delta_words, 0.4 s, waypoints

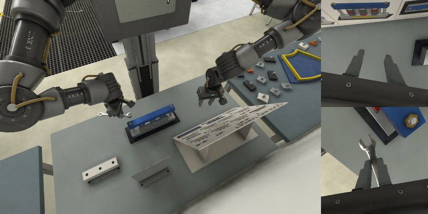R -211 642 359, -1 100 0, -5 0 -100, 14. L 226 630 415, 0 100 0, -99 0 -13, 42. Base. Camera 741, -1 85 53, 100 1 0

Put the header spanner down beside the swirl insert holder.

R left 41 down 37 near 102 ccw 20 close 14 L right 0 B500500500
